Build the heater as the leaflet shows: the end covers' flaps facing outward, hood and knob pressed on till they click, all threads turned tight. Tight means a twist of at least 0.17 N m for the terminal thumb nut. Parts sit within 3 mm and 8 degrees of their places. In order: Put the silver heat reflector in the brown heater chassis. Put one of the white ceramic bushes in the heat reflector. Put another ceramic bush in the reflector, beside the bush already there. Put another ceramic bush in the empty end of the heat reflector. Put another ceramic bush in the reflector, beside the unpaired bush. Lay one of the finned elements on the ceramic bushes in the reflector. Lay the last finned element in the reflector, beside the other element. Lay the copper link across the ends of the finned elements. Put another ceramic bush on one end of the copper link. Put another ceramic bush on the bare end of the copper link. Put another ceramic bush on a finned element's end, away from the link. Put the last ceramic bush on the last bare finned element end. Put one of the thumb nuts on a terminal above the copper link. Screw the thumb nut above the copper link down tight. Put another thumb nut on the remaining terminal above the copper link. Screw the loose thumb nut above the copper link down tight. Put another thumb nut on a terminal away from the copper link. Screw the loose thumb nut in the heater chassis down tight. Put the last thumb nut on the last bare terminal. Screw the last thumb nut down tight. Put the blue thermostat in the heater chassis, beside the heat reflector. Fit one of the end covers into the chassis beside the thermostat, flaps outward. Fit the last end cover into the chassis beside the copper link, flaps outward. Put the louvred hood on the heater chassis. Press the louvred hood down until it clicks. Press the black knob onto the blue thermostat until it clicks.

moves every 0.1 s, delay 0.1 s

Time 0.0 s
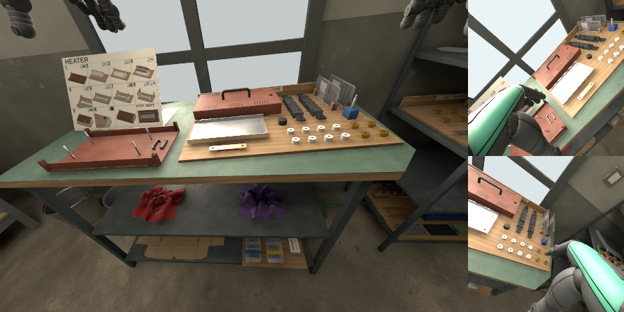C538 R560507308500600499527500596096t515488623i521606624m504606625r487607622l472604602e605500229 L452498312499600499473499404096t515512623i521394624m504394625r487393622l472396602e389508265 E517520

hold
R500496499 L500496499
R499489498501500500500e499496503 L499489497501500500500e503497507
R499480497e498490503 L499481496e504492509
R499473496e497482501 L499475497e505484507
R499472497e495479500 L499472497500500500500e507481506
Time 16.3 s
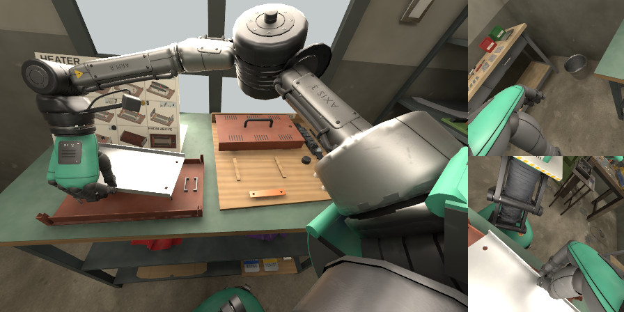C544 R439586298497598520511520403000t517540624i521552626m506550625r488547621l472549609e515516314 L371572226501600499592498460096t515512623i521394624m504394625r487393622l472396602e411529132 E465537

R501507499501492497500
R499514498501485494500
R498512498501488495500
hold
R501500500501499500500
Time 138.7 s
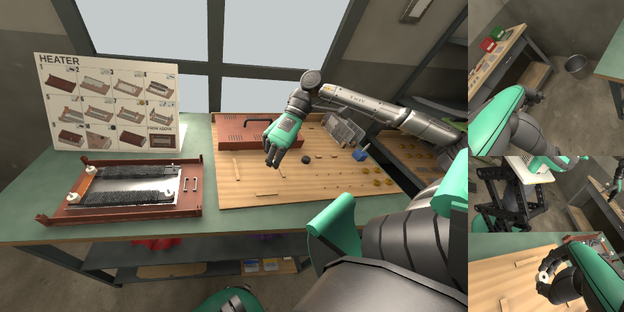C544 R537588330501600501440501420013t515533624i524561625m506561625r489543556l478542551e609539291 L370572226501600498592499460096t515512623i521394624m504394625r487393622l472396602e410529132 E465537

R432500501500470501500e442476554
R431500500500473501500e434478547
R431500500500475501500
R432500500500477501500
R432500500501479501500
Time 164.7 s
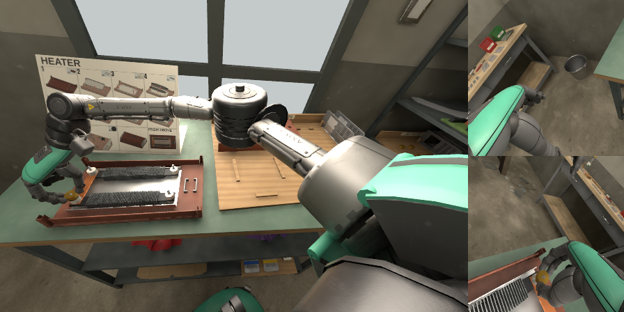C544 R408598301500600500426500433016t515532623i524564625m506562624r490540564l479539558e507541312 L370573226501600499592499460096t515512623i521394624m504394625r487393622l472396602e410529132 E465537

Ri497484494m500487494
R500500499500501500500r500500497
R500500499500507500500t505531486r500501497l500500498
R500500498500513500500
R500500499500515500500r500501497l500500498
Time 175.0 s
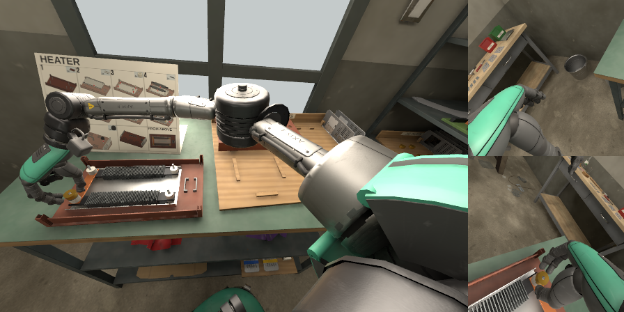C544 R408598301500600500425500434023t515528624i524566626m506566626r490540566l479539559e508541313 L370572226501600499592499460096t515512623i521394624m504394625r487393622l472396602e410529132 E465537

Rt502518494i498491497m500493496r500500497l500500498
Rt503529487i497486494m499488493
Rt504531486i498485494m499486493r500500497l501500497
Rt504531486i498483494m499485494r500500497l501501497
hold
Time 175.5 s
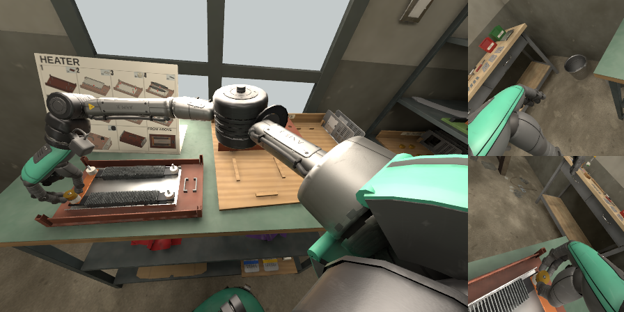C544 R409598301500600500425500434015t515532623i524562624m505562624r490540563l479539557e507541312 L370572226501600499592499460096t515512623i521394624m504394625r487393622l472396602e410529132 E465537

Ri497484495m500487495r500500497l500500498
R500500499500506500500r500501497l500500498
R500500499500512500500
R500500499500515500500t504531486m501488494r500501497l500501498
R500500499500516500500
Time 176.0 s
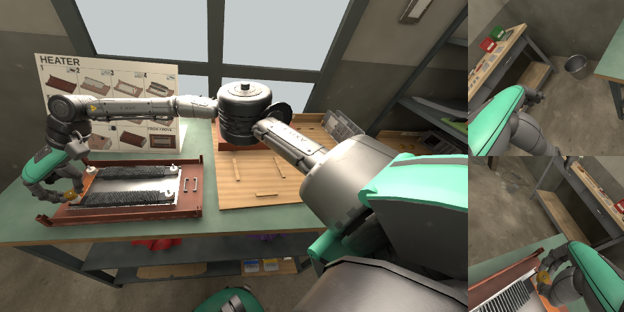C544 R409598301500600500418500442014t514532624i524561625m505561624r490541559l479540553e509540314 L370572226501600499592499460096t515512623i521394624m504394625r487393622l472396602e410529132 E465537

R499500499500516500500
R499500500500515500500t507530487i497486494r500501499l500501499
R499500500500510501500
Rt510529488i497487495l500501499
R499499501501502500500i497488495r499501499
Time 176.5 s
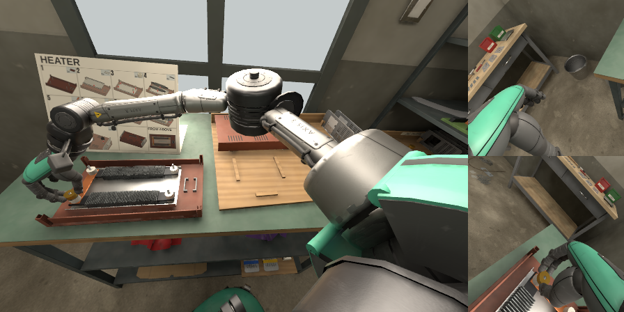C544 R409598301500600500408500462014t510532623i524560625m506562624r490542557l478541552e513536316 L370572226501600499592499460096t515512623i521394624m504394625r487393622l472396602e410529132 E465537

hold
R499500500500500500500
Rt511530487i497487495r500501500
hold
Rt509525490i498489496m499489495
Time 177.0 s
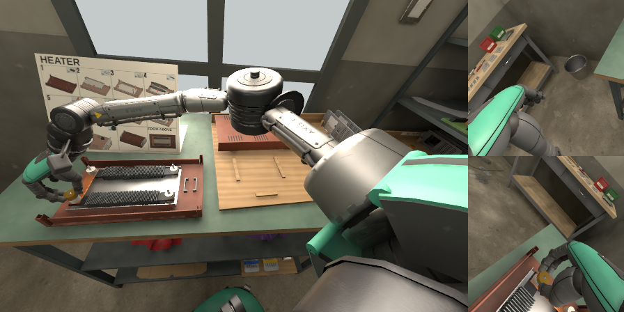C544 R409598301500600500407500463014t511532623i524561625m506562624r490543556l478542551e513536316 L370572226501600499592499460096t515512623i521394624m504394625r487393622l472396602e410529132 E465537

R499499500t503510498i499496499m500496499
Rt499500500i500501500m500501500r500499500
R499498500t499499500
R500498501t500499500i500502500m500502500
R500498501t501499500i500502500m500502500
Rt501495499i500505500m500505500r500500501l500500501
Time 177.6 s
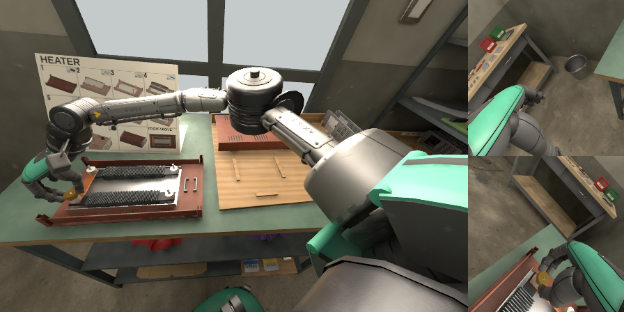C544 R409598301500600500407500463019t510529624i524562625m506564625r490542556l478542551e513536316 L370572226501600499592499460096t515512623i521394624m504394625r487393622l472396602e410529132 E465537

R500499500t503493500i499507500m500505500r500500503l501498503
Rt503495500r500499503l500499503
R500500500501498500500t503498501i499503501r500498507l501498505
R500500500501484499500
R500500500500467499500t502502500i500499500r500499506l501499505
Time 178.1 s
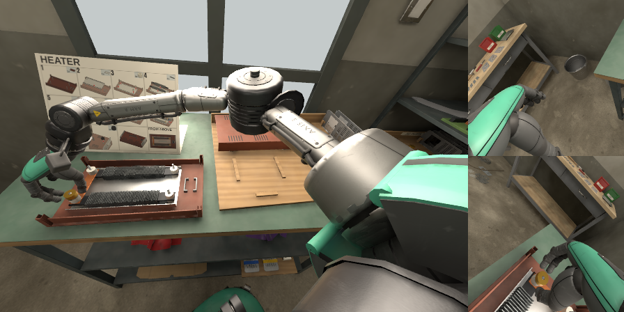C544 R409597301500600500407500463031t513523624i524570625m506569625r490541559l478541554e513535316 L370572226501600499592499460096t515512623i521394624m504394625r487393622l472396602e410529132 E465537

R500501499499471500500t501507500i500494500m500494501
R500502499500487500500t501512500i500488500m500489501
Rt500506500i500494500m500494500
R501500500500500500500t501510497i499496498m500498498r500501499l500500499
R500501500t502522492i498493496m500493495r500500497l500500497
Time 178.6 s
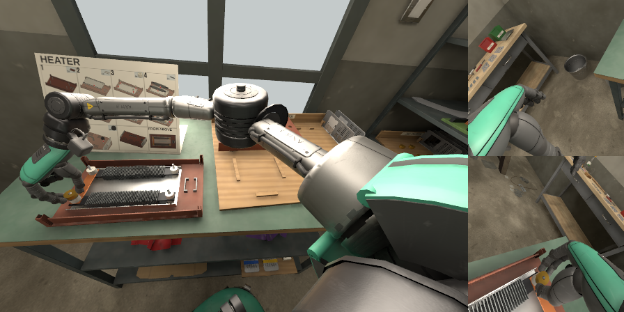C544 R408598301500600501425501434018t515529625i524562626m506563626r490540566l479539559e507541312 L370572226501600499592499460096t515512623i521394624m504394625r487393622l472396602e410529132 E465537

Rt504532486i498486494m499487493
Rt504530487r500500497
Rt504531486i498484494m499485493r500500497l501501498
Rl501501498
R499499499500505500500r500500497l501501498
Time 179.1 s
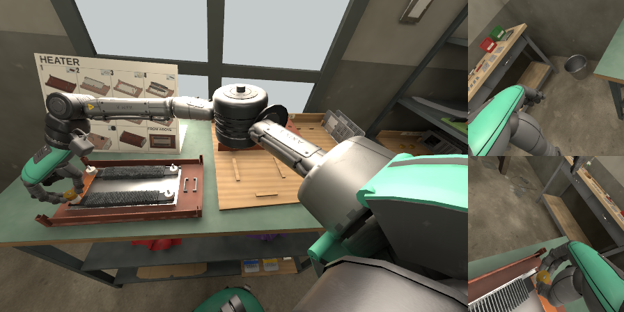C544 R409598301500600500425501434015t516533623i524562624m505563624r490540563l479539556e507541312 L370572226501600499592499460096t515512623i521394624m504394625r487393622l472396602e410529132 E465537

R500499498500511500500t503531486r500500497l500500498
R500499498500515501500
R499499499500516501500i497485495m501486494r500501497l500500498
R499499499500517500500
R499499499500516500500
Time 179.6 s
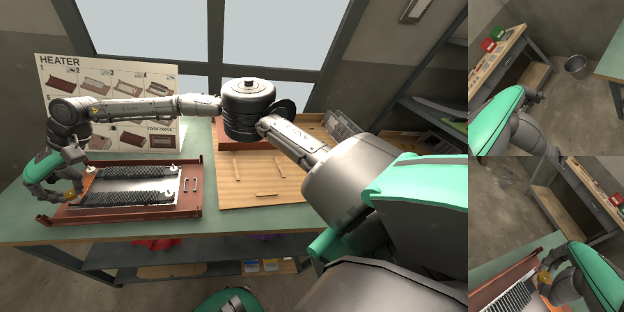C544 R409598301500600500414501448014t513533623i524561624m505563624r490540558l479540553e511539315 L370572226501600499592499460096t515512623i521394624m504394625r487393622l472396602e410529132 E465537

R499499500500511500500t508531486m499485493r500501499l500501499
R499499500
hold
Rt511530487i498487495r499501499
Rt510526489i498489496m499487494
Rt504511497i499496499m500494498r500501500
R499498500t499500500i499500500m500501500r501499500
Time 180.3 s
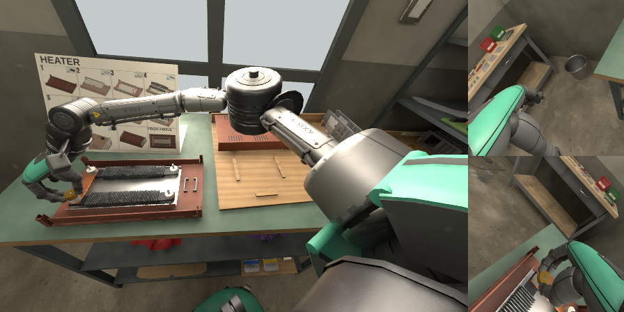C544 R409598300501600500407501462014t511533623i525560625m506563625r490542556l478541551e513535316 L370572226501600499592499460096t515512623i521394624m504394625r487393622l472396602e410529132 E465537

Rt499499500i499501500
R499497501t500499500i499502500m500502500
Rt501499500i500503500m500502500
Rt501496500i500505500m500505500r500500501l500500501
Rt503493500i500507500m500505500r500499502
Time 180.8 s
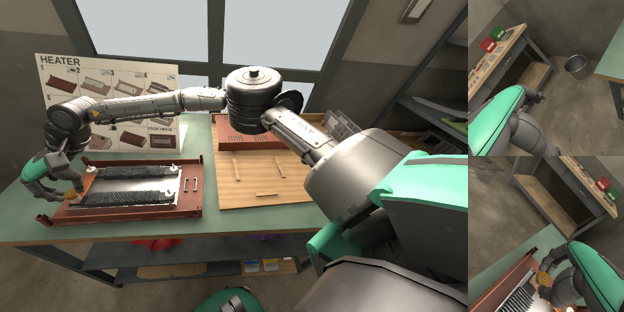C544 R409597301501600500407501462021t510529624i524564625m506566625r491541556l478541551e513535316 L370572226501600499592499460096t515512623i521394624m504394625r487393622l472396602e410529132 E465537

Rt504494500m500503500r499499506l500498505
R500500499500499500500t504497500i500503500r499499505l500499503
R500500500500485500500l501497504e495515496
R501501501500468500500t502502500m500499500r500500505l501499505
R501502500499471500500t501507500i500494500m500494500
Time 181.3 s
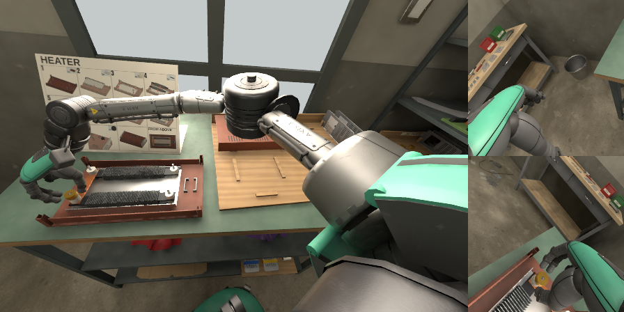C544 R408597301501600501414501450031t514523624i524570625m506570625r490540562l478539556e512538316 L370572226501600499592499460096t515512623i521394624m504394625r487393622l472396602e410529133 E465537

R500502499500486501500t501511500i500489500m500489500
Rt500510500
R501501500500500500500t500505499i499499499m500499499l500500499
Rt501516494i498497497m500495496r500500498l500500498
Rt503528488i498490495m499488493r500500497l501500497
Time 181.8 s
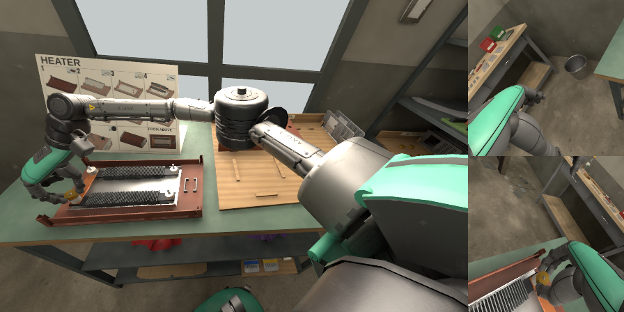C544 R408598301500600500425500434018t515530624i524563625m506564625r490540566l479539559e507542313 L370572226501600499592499460096t515512623i521394624m504394625r487393622l472396602e410529133 E465537

Rt504530487i498487495m499485493
Rt504530487i498486495m499484493r500500497l501501497
Rt503529487m500484493r500500497
R499499499500505500500l500500498
R500499499500512500500i498486496r500500497l500500498
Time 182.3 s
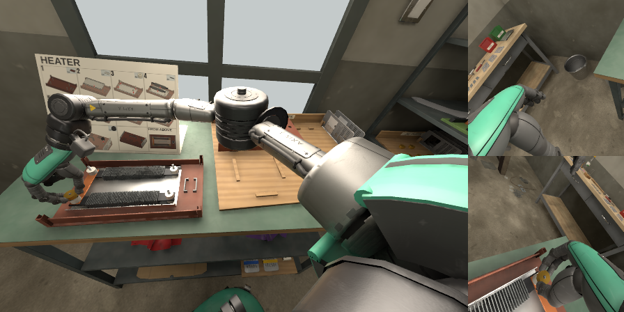C544 R409598301500600500425500434015t515532623i523562624m506563624r490540561l479540555e508542313 L370572226501600499592499460096t515512623i521394624m504394625r487393622l472396602e410529132 E465537

R500499499500515500500
R500499499500516500500t504530487i498487496r500501497l500501498
R500500499500516500500
R500500500500516501500
R499499500500511501500t508530487r500501498l500501498
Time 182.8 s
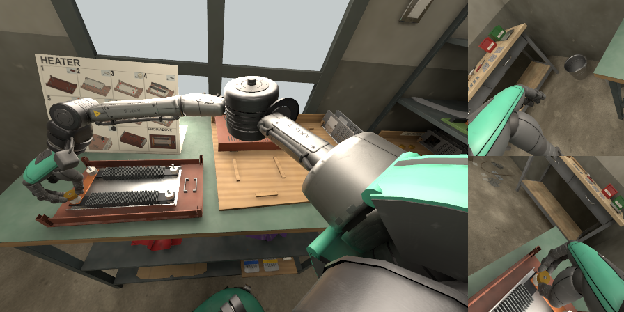C544 R409598301500600500410500457014t511532623i524560624m507563624r490540558l479540553e512539316 L370572226501600499592499460096t515512623i521394624m504394625r487393622l472396602e410529132 E465537

R499499500500505500500
Rt511530487i497489496m498483493
Rr499502499
Rt510526490i498491497m499485494r499501500
Rt504512497i499496499m501494498
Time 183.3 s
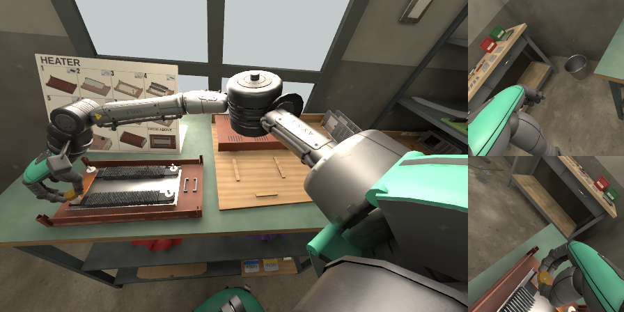C544 R409598300500600500407500463014t511532623i524560624m505563625r490542556l478541551e513537316 L370572226501600499592499460096t515512623i521394624m504394625r487393622l472396602e410529132 E465537

R499499501t499500500i501500500m502501500r501499500
R499498500t499499500i500501500m501502500
Rt499499500i500502500m500502500
R500498500t500499499i500502499m500502499
Rt500496500i500504500m500505500r500500501l500500501
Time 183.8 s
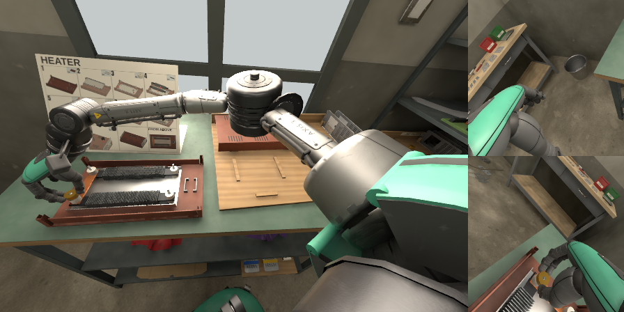C544 R408598301500600500407500463020t510529624i525562625m507565625r491541556l478541551e513537316 L370572226501600499592499460096t515512623i521394624m504394625r487393622l472396602e410529132 E465537

Rt503494500i499507500r499500503l500499503
Rt504495501m500503501r499499503
R500500500500499500500i499504501r499499506l501498506
R500500501500486500500l500500504
R500500501500469499500t501502500i500502501r500500506l501499504
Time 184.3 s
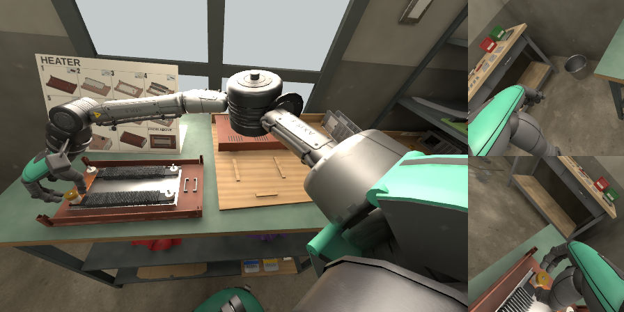C544 R408598301500600500408500461031t514523624i524570625m507570625r490540561l479539556e513537316 L370572226501600499592499460096t515512623i521394624m504394625r487393622l472396602e410529132 E465537

R500501501500469500500t501507500i500495500m499494500l500500503
R500501500500484500500t501512500i500490500m500489500
R500501500500496500500t501504499i500497499m500498499
Rt501514496i499493498m500494497r500500498l500500499
R501501500t503526490i498489496m499489494r500500497l501500497
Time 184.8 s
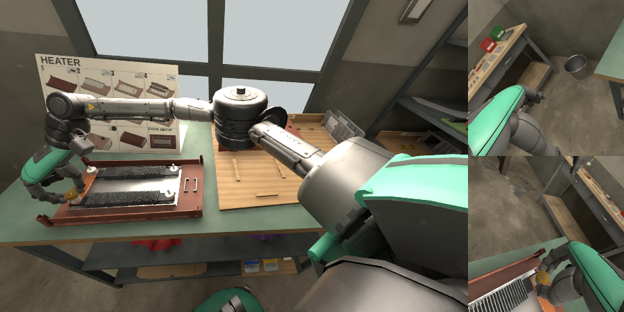C544 R408598301500600500425500433020t515529624i524564625m507564625r490540566l478539559e507542312 L370572226501600499592499460096t515512623i521394624m504394625r487393622l472396602e410529132 E465537

Rt504533486i498484495m499485493
Rr500500497l501501497
Ri498485494m499484493r500500497
Rt503530487i498486495m499485494l500500498
Rt501515495i499493498m500493497r500500499l500499500
R500499500t500500499i500501500m501500500r500500502l500499501
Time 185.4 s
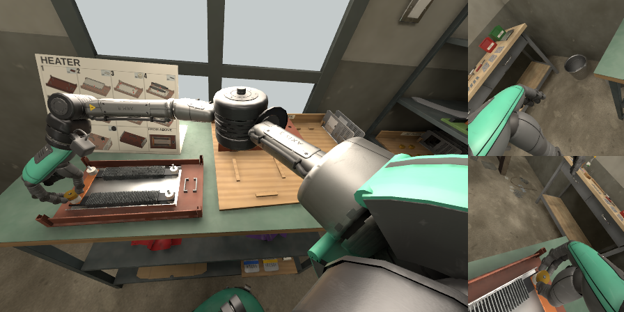C544 R409598301500600500425500434015t515532624i524562625m506563624r490540561l479540555e507542313 L370572226501600499592499460096t515512623i521394624m504394625r487393622l472396602e410529132 E465537

R501499500t500499500m501501500r500500502
R501498500t500499500i500502500m500502500
Rt500499500i500502500m500502500
Rt500498500i500503500m500503500
Rt500497500i500503500m500503500
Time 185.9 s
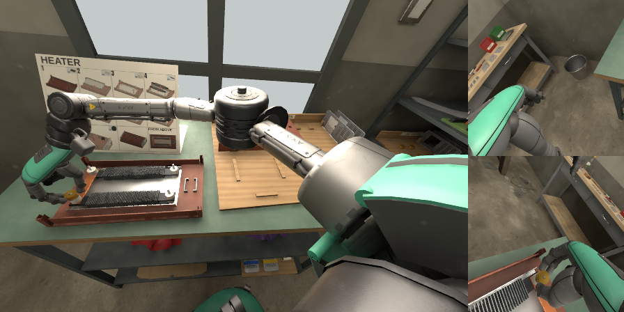C544 R409598301500600500425500434022t515529624i524565625m507567625r490540562l479539556e508542313 L370572226501600499592499460096t515512623i521394624m504394625r487393622l472396602e410529132 E465537

Rt500496500r500500501l500500501
Ri500502500r500500502l500500502
R500500500500490500500t500497500i500502500
R499499501500475500500m500501500r500500502l500500502
R498499500500466500500t500501501i500499501m500499501r500500502l500500502
R498500498500475500500t500507501i500493501m500493501
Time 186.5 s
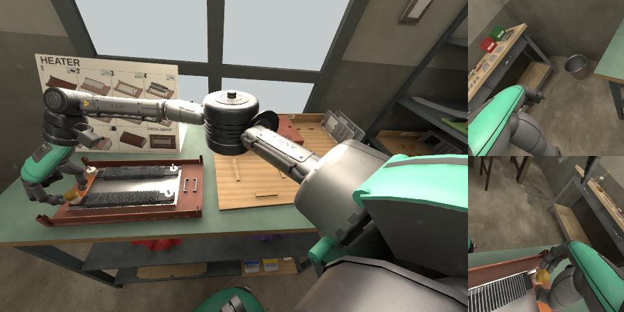C544 R408598301500600500442500418029t515525624i524569625m507569625r490540565l478539558e503543309 L370572226501600498592499460096t515512623i521394624m504394625r487393622l472396602e410529132 E465537

Rt500506500i500494500m500494500
R501501500t501510498i499495499m500495498r500500499l501500499
Rt502520493i498491497m499491496r500500497l501500497
Rt504531487i497485494m499486493
R500500499t504532486i497483493m499485493r500500497l501500497
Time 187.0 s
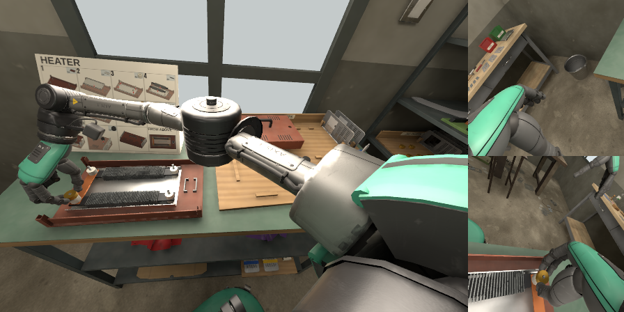C544 R408598301500600500455500410016t515532624i524564625m506562624r490540564l479539558e495543302 L370572226501600499592499460096t515512623i521394624m504394625r487393622l472396602e410529132 E465537

Ri498482494r500500497l501500497
Ri498483494m499487494
Rr500500497l500500498
R500500499500506500500t505531486r500500497l500500498
R500500499500514500500
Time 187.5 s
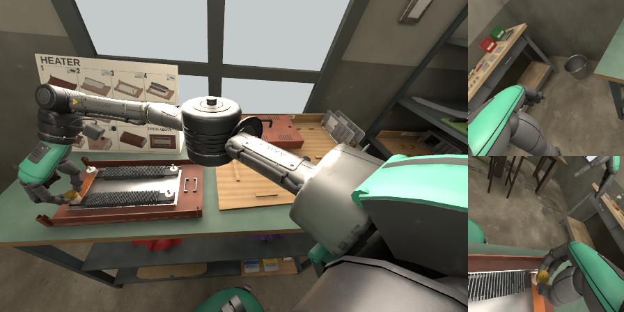C544 R408598301500600500455500411014t514532624i524563625m505561624r490540560l479539554e495543302 L370572226501600499592499460096t515512623i521394624m504394625r487393622l472396602e410529132 E465537

R501500500500518500500
R500500500500518500500r499501498l500501499
R500500499500518500500
R500499499500519501500
R500500500500519501500t511531486m500486494r500502499l500501499
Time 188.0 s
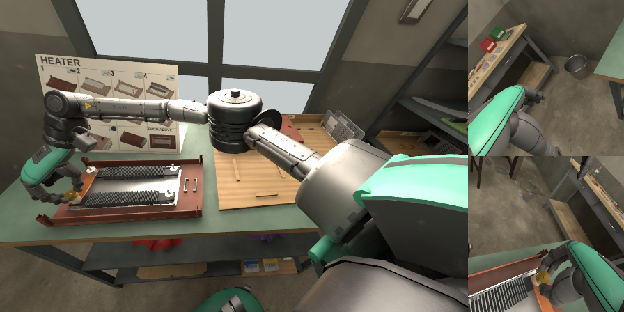C544 R408598301501600500429501429014t509533623i524561625m505562624r490540557l479540552e504543311 L370572226501600499592499460096t515512623i521394624m504394625r487393622l472396602e410529132 E465537

R499500500500518501500
R499499500500514500500t514531486l500501499
R499499500500509500500
R499500500500507500500
R500500500500507500500t514530487i497487495r500501499
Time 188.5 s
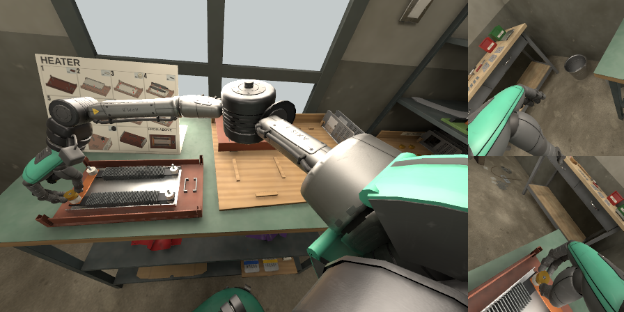C544 R408598301500600500414500448014t509533623i524561625m505562624r490542556l478541551e511540315 L370572226501600499592499460096t515512623i521394624m504394625r487393622l472396602e410529132 E465537

R500499500500507500500
R499499500500506500500
R499500500500506500500t515530487
R500500500500507500500
R500500500500507500500
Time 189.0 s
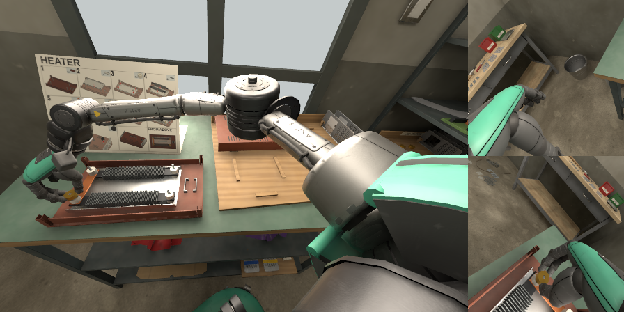C544 R408598301500600500409500458013t510533623i524561625m505561624r490543556l478541551e512538316 L370572226501600499592499460096t515512623i521394624m504394625r487393622l472396602e410529132 E465537

R500500499500507500500
R500499499500506500500t516529487i497485494m500488495
R500499498500506500500m500489495
hold
R500499498500502500500t516528488i496485494
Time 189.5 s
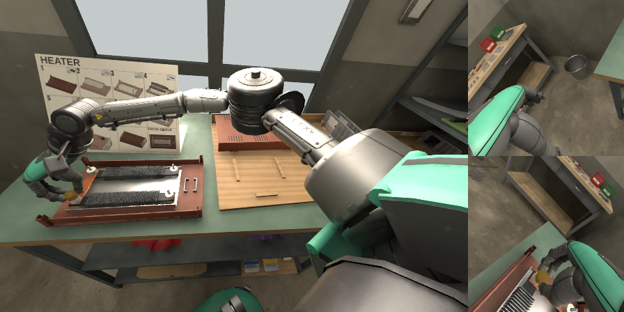C544 R409598301500600500405500468013t510533623i525561625m505560624r490543556l478541551e513536316 L370572226501600498592499460096t515512623i521394624m504394625r487393622l472396602e410529132 E465537

Rt517528488
hold
Rt514523491i497487495m500492496
Rt505509498i499495499m500497499
Rt499500500i501500500m500501500
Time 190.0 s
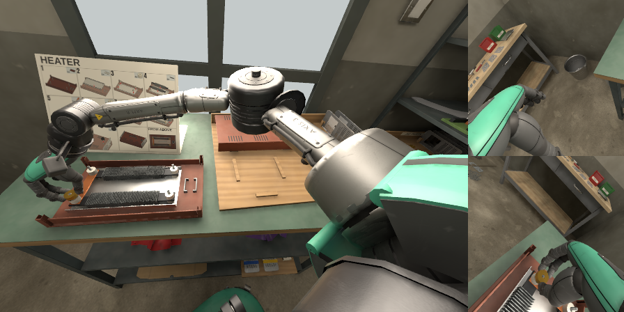C544 R409598301500600500405500469013t512533623i525562625m505560624r490543556l478541551e514535316 L370572226501600498592499460096t515512623i521394624m504394625r487393622l472396602e410529132 E465537

R499498498t499499500i500501500m500501500
Rt500499500i500502500m500502500
R500498498t501499500i499503500m500502500
Rt502495500i500505500m500506500r500500501l500500501
Rt504493500i499505500m501509501r500498504l500500503
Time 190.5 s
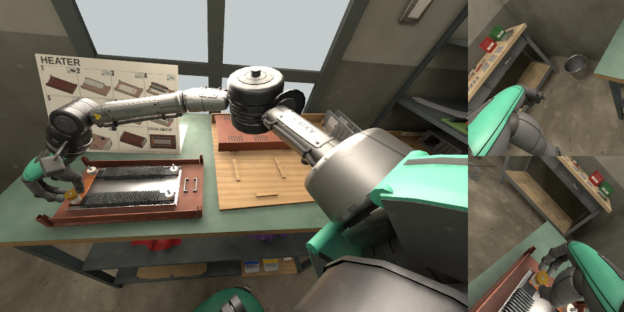C544 R408598301500600500405500469020t509529624i525565625m505563624r490543556l478541551e513535316 L370572226501600499592499460096t515512623i521394624m504394625r487393622l472396602e410529132 E465537

R500499500t506493500r500499504l500499503
Rt504497500i499502500m501503501r500498507l501498506
R500499501m501500500l500499503
R500492500t500501500r500500504l500500503
R503484501t500502500m501499500r500500503l501499503
